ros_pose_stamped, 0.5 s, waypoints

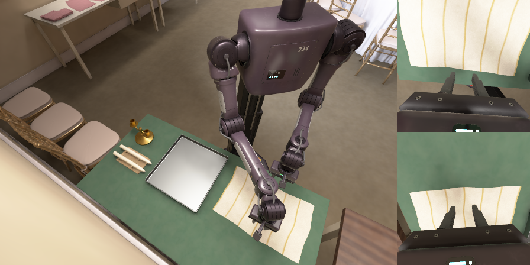R 545 -140 115, 0 0 -100, -64 -77 0, 40. L 373 4 115, 0 0 -100, -64 -77 0, 40. Base. Camera 706 -382 1026, -60 5 -80, 14 99 -5
right_pose: {position: {x: 0.5450, y: -0.1395, z: 0.1151}, orientation: {x: -0.941, y: 0.338, z: 0.001, w: 0.000}}
right_gripper: {position: 0.0398}
left_pose: {position: {x: 0.3734, y: 0.0040, z: 0.1149}, orientation: {x: 0.940, y: -0.340, z: -0.001, w: 0.001}}
left_gripper: {position: 0.0397}
base: {forward: 0.0000, left: 0.0000, turn_left: 0.000}

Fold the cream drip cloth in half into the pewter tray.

right_pose: {position: {x: 0.5471, y: -0.1484, z: 0.0127}, orientation: {x: -0.939, y: 0.345, z: 0.000, w: -0.001}}
left_pose: {position: {x: 0.3733, y: -0.0004, z: 0.0126}, orientation: {x: 0.938, y: -0.346, z: 0.000, w: 0.000}}
base: {forward: -0.0002, left: 0.0000, turn_left: 0.000}
